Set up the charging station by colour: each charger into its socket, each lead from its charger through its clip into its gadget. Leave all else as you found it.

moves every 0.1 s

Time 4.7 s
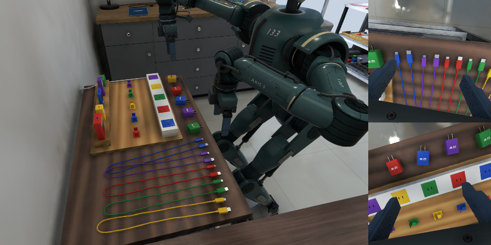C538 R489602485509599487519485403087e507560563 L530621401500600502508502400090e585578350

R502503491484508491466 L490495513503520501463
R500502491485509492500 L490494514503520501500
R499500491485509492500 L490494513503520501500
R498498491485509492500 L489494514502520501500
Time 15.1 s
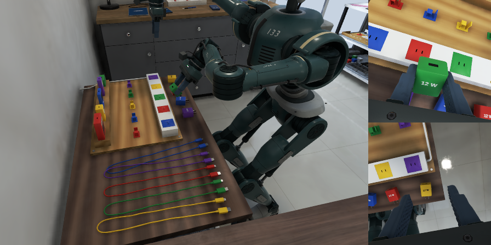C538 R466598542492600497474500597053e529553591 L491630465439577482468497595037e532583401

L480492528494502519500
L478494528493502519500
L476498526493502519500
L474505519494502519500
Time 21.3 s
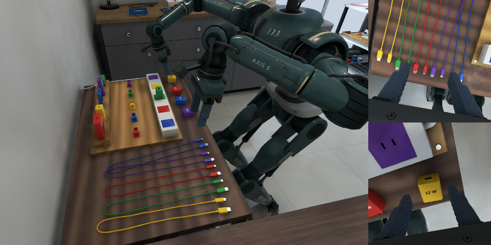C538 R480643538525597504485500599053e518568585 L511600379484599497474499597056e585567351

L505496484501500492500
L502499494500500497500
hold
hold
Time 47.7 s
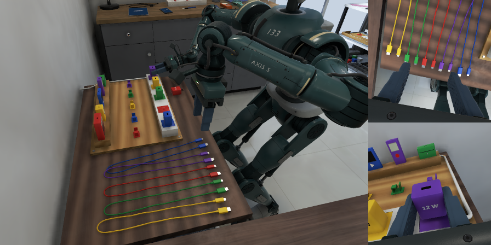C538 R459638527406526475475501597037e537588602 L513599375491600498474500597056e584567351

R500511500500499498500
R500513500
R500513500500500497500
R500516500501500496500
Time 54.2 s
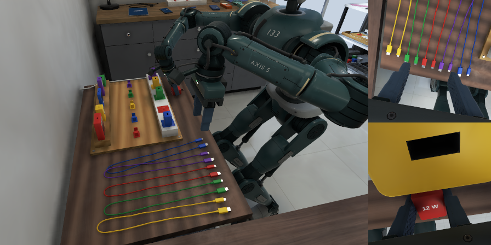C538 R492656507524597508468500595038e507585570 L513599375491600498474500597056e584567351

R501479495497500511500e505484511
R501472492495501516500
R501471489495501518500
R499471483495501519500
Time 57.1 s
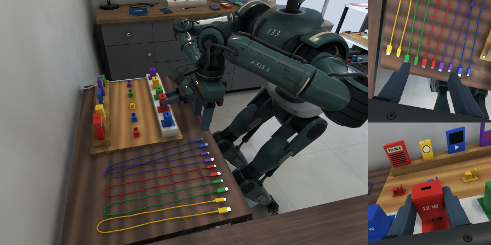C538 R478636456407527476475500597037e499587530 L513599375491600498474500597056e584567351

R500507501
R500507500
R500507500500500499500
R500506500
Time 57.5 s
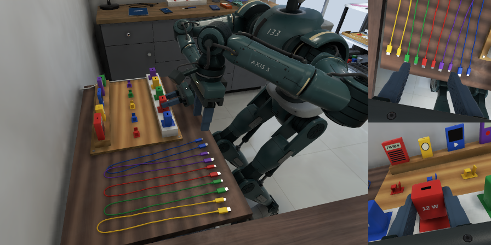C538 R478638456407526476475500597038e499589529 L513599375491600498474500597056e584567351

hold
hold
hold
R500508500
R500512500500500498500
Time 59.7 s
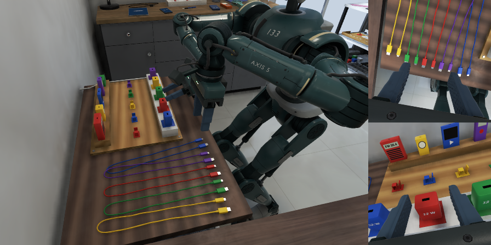C538 R482629461411541477475500597057e499582535 L513599375491600498474500597056e584567351

R506457532504500484500
R503461537504500483500
R500465541504500483500
R498467543504500484500
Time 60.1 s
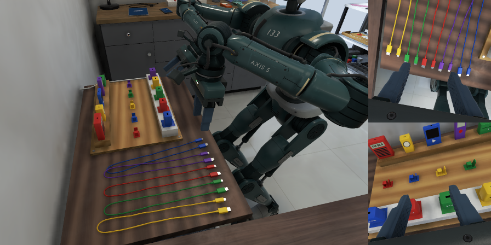C538 R483612477424562480475500597057e503568556 L513599375491600498474500597056e584567351

R497468544504500484500
R496470543504500484500
R497475536504500483500
R498481527504500484500
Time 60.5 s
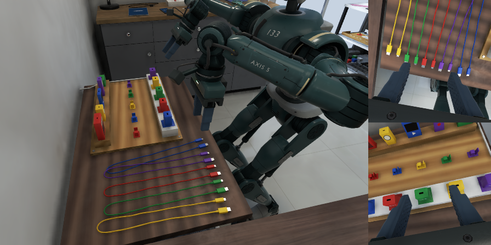C538 R481600493440579484475500597057e513562576 L513599375491600498474500597056e584567351

R499490514503500490500
hold
R500501501
R500501500500500500500
hold
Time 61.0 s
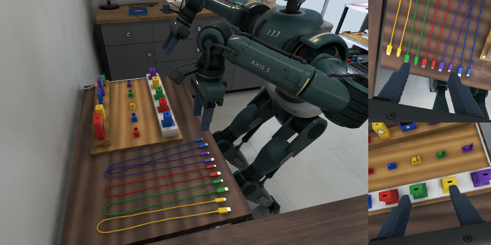C538 R481599496445582486475500597057e515561578 L513599375491600498474500597056e584567351

B500500501
B502504511
B505512528
B508519545
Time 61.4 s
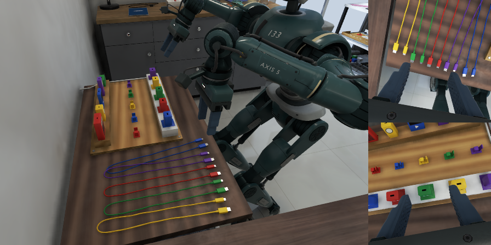C538 R480599490446582483471500596057e511562573 L516599370492600497471500596056e588567349

B509522552
B508520548
B506514534
B502506515
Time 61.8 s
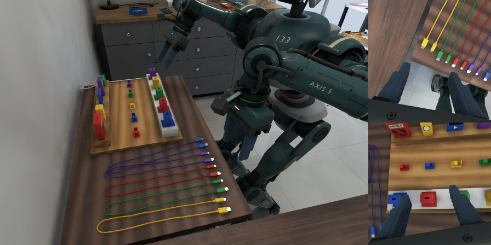C538 R480599463448582477458500591057e499561551 L532599349492600497458499591056e606567339

hold
hold
hold
hold
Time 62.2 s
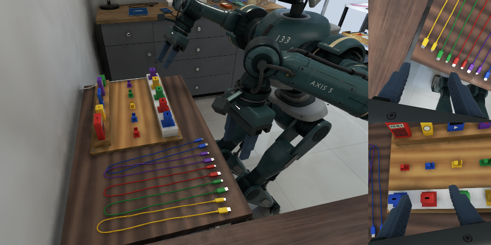C538 R480599464448582476459500591057e499561551 L532599350492600496458500591056e606567339

hold
R502501499500500499468 L499502502500500500471
R510505494502502493500 L497511513501502498500
R519509488505504486500 L493523526501504496500
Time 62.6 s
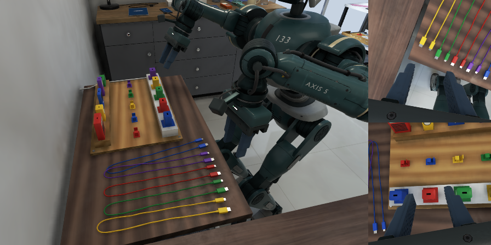C538 R482600463451584478459501591043e498561549 L531601352493600497459500591044e605567339

R526514483506504482500 L490532536501504496500
R530517481506504482500 L489536541502504496500
R530521482506504482500 L489536543502504496500
R528524483506504482500 L489537543502504496500e472507507
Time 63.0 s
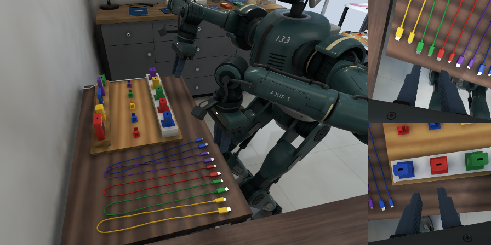C538 R495608455476597490466502594025e494560536 L526617370500600499465500594027e596571341

R525528485506504482500 L489537543502505496500e470507509
R522530487506504482500 L489537542502505495500
R516528490506505482500 L489539540502504495500
R510522494506504483500 L491541536501504496500
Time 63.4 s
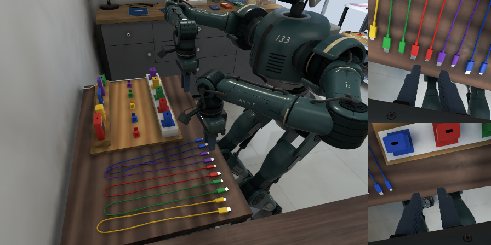C538 R503619450502600500473500596025e491566525 L521633388507600502471500596027e582575345

R506512497503502489500 L495537526501504497500
R502504499501501496500 L499530513501503498500
L500518504501502499500
L500507501
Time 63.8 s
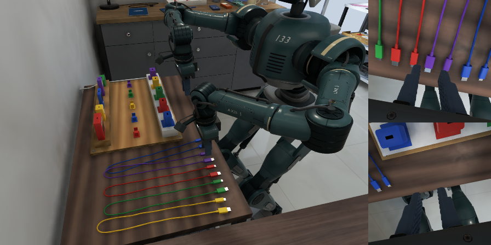C538 R504621449509600502475500597025e490569523 L521644393510599502475500597027e576582348

hold
hold
L502510501500499500497
L504521502501498499500e499507501
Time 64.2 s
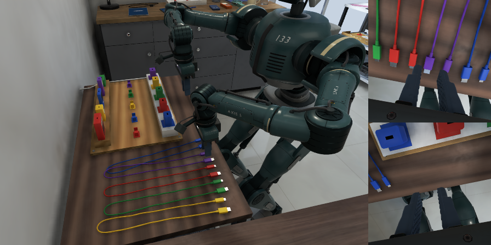C538 R504621449508600502474500597025e490569523 L521647393510599503474500597024e576582348

L504526502
L502523501
L502518500
L502513500
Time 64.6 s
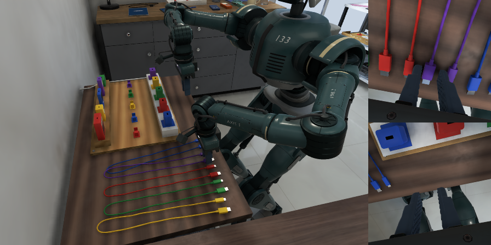C538 R504621449508600502474500597025e490569523 L522655394511599503473500596024e576586349

L501509500
L500506500
hold
hold
hold
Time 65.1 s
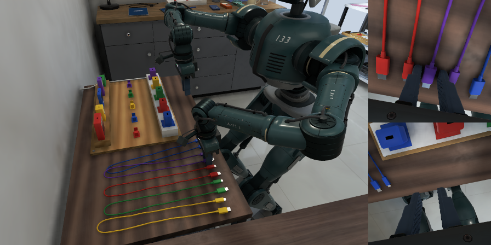C538 R504621449508600502474500597025e490569523 L523657394511599503473500596024e576588349

L500501500500500501476
hold
L500501500500500500500
R500500500
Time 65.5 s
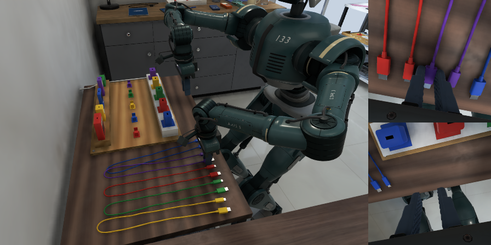C538 R504621449508600502474500597025e490569523 L523657393510599503473500596015e576587348

hold
hold
L500486499500501502500
R501501497e500497499 L500470496499501503500
R504504485500500499500e500497484 L501460484499500504500
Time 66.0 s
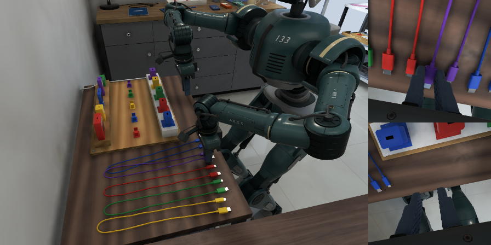C538 R504622449508600502474500597025e490569523 L522651393508600502474500597015e578585347

R506509471501500497500 L502461473499500504500
R508513459501500496500 L503466463499500504500
R510514454501500497500 L503471458499500504500e529484488
R511515451500500497500 L503474455499500504500
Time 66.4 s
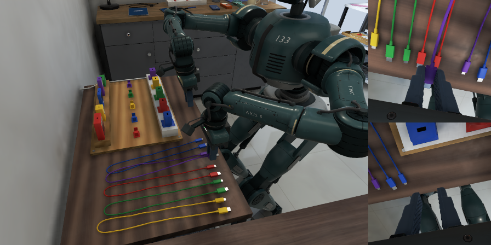C538 R508626434513599504474500597025e491571507 L524637379502600501474499597015e588578342

R511515451500500497500 L503475454499500504500
R510515452500500497500 L502475455498500504500
R510516453501500497500e518509451 L502476456498500504500
R511519454501500497500 L502480463498500504500
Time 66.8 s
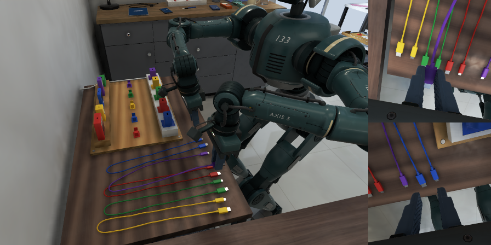C538 R512632416517598505474500597025e497576486 L525628362496600499474500597015e599575339

R511523458500500497500 L502486472499500504500
R509525471500500498500 L501492485
R506524486500500498500
R503516496 L500499500
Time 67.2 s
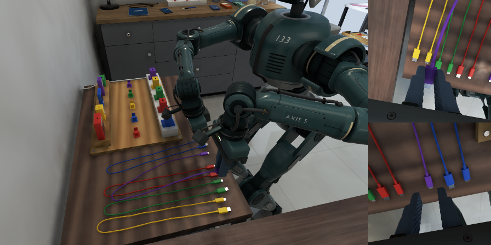C538 R517642401522597506474499597025e505582473 L526622352492600498474499597015e603574339

hold
hold
hold
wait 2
L499501501
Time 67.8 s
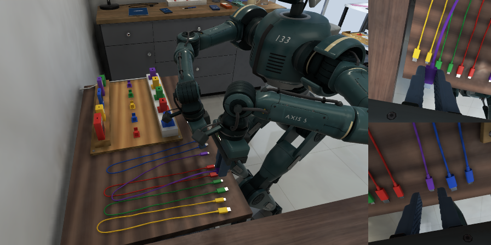C538 R517644401522597506474500597025e505583473 L526622352492600498474500597015e603574339

hold
hold
hold
R503510501500499500497
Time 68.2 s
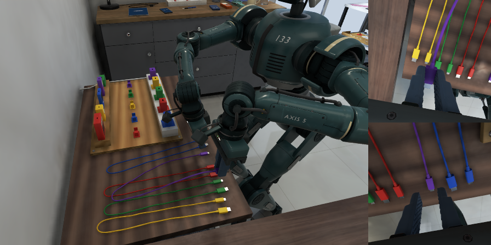C538 R517644401522597506474500597025e505583473 L525622353492600498474500597015e603574339

R505521501
R506525502e501510499
R505523501
R504517501
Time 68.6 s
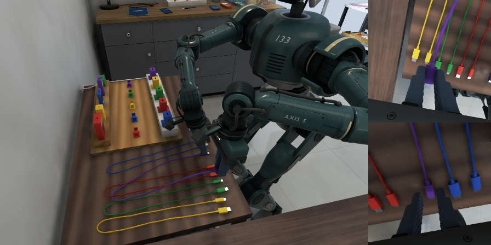C538 R519653402522597506474500596022e505587473 L525622353492600498474500597015e603574339

R503513501
R501509501
R500506500
R500503500
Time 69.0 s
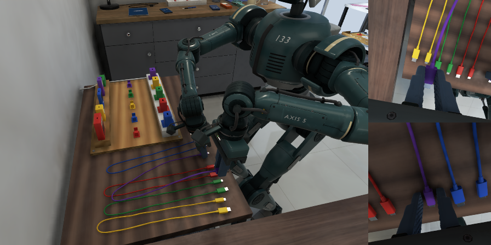C538 R520657402522597506474500596022e505590473 L525622353492600498474500597015e603574339

hold
hold
R500501500
R500502500500500500479
hold
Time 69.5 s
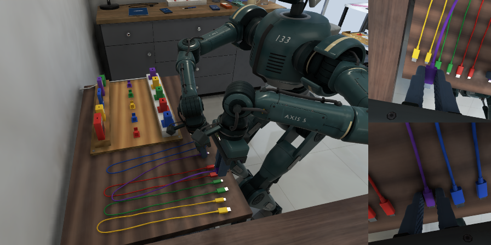C538 R520657402521597506474500596014e505590473 L525622353492600498474500597015e603574339

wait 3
L500500500
hold
hold
R499484498499499502500 L496491504499498502500
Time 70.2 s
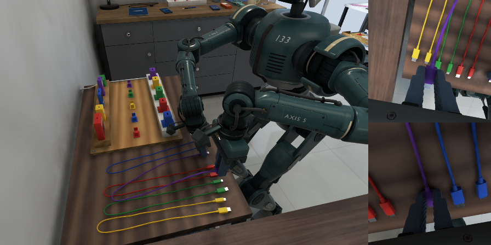C538 R520657402521597506474500596011e505590473 L526622353492600498474500597015e603574339

R497466498497498505500 L492481508498496504500
R493450501496497508500e491466509 L489472512498495505500
R490446505496497510500e492461510 L487469513498495505500
R485446509496497510500e491462516 L486469513498495505500e487485505
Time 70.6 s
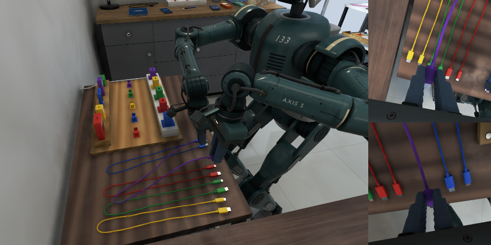C538 R517639402511599502470502595011e502578476 L521612357486599495468500595015e600571340

R481449515496496510500 L487469513498495505500
R476453522496496510500 L487469513498495505500
R473457526496496511500 L487470513499495505500
R471459527496496511500 L486469513499495505500
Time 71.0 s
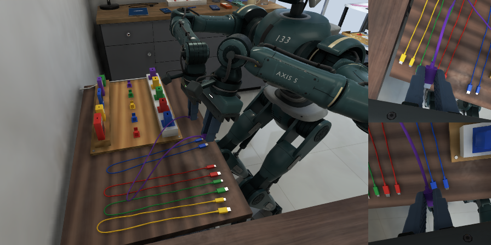C538 R509621409498600496465503594011e498565488 L516601362480598491462501592015e594565342

R470459528497496511500e494473536 L486469514498495505500
R470460529496496510500 L487469513498495505500
R470460529496496510500 L488470512498495505500
R470461529496496511500 L489475511498495505500
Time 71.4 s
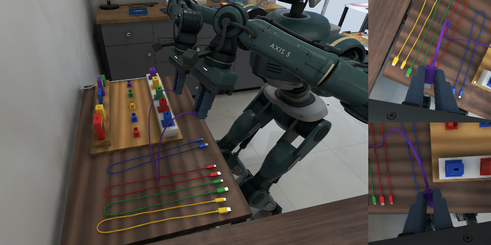C538 R496604421483598489459503591011e495556503 L511588367474596487455500589015e588559345

R471460528496497511500 L492481508498495504500e493487507
R471460528496497511500 L496489504
R471461528496496511500 L498496502500499501500
R476468523497496511500 L499501500
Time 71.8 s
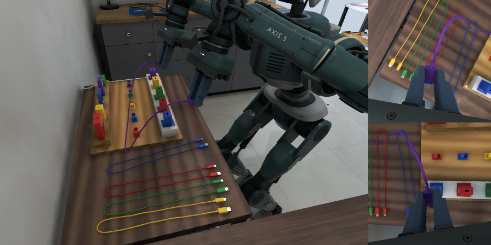C538 R484588433469593482454502589011e495550518 L508581370471594483450500587015e586556347

R482476517497497510500 L500501500
R490487509498498506500
R496495503
hold
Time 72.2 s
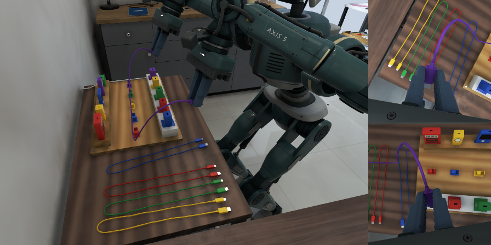C538 R477579439459588477450500587011e496549524 L508581370470594484450499587015e586556347

hold
hold
hold
hold
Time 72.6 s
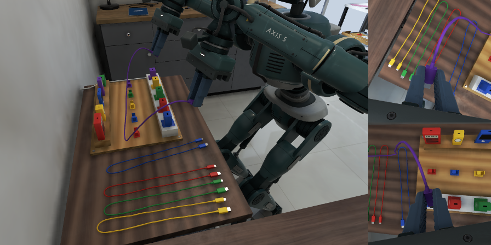C538 R477579439459588477450500587011e496549524 L508581370471594484450500587015e586556347

B500499499
B500497498
B500494497
B500490495
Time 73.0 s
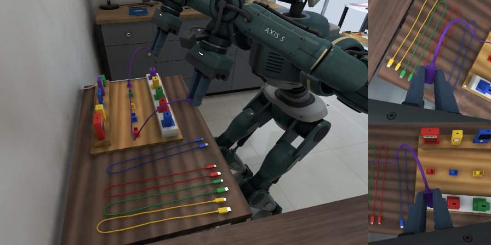C538 R476579440459588477451500587011e496549526 L507581371470594484451499587015e585556348

B500485492
B499482490
B499479488
B499476486
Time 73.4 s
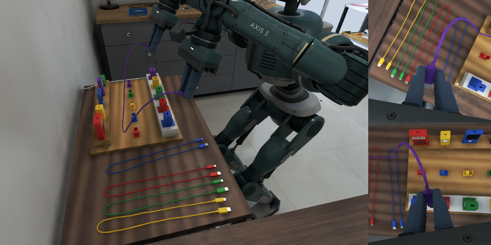C538 R473579450459588478453500588011e495549535 L501581381470594485453499588015e579556355

B500473485
B500470484
B499468482
R500500501 B499466481
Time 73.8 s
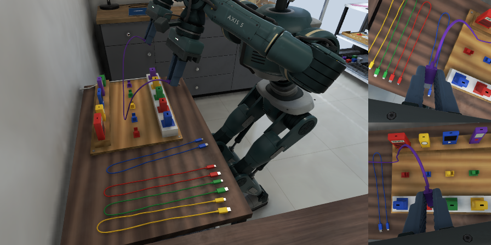C538 R467579468458588480457500590011e493549552 L492581397469594486457499590015e569556368

Re502497502 B499464480
B499462479
B499461478
B499460478
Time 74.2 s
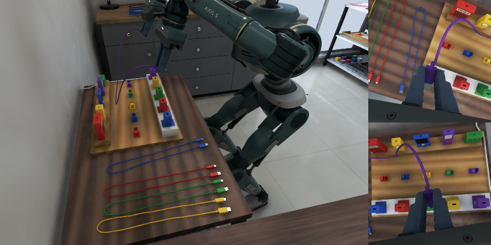C538 R461579491457588483463500593011e492548573 L482581418469594488463500593015e556556385

B499460478
B499460478
B499460478
B499460478
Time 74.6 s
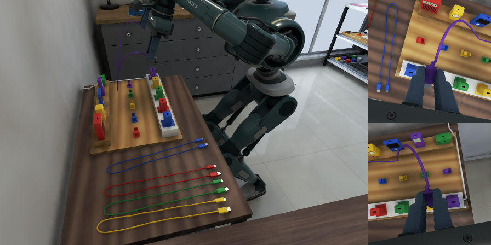C538 R456579515456588486469500595011e493548596 L472581442468594490469500595015e544556404

B499461478
B499463479
B499465480
B499467481
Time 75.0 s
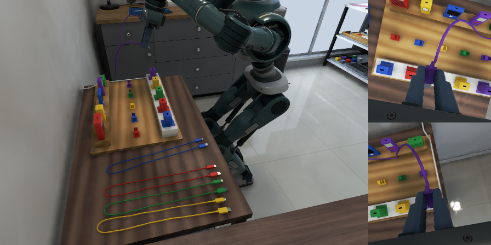C538 R453579539455588488475500597011e494548617 L464581465467594492475500597015e534556422

B499469483
B499471484
B499474485
B500477487
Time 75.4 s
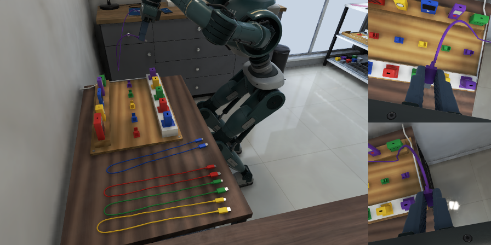C538 R451579558454588490480500598011e497548633 L459581483467594493480500598015e527556437

B500480489
B500483491
B499487493
B500491495
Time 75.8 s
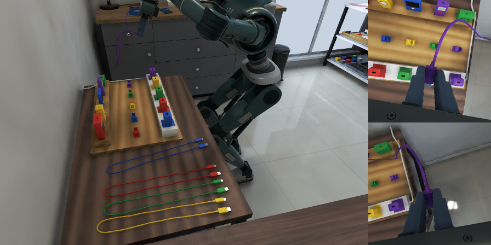C538 R451579569454588492483500598011e498548643 L457581494467594494482500598015e523556446

B500495497
hold
hold
hold
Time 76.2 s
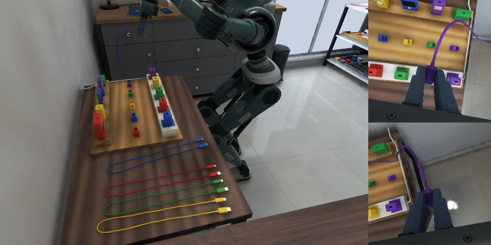C538 R451579571454588492483500599011e499548645 L456581496467594495483500599015e522556447

hold
hold
hold
hold
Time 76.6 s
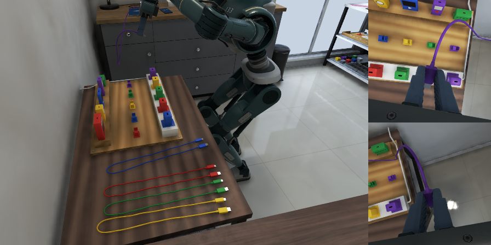C538 R451579570454588492483500599011e499548645 L456581495467594495483499599015e522556447

R488500509499499505500 L494514509501499496500
R475500518498498511500 L488528519502499492500
R464502526497497513500 L482540526502498489500
R461501528497497513500 L481543528502498490500
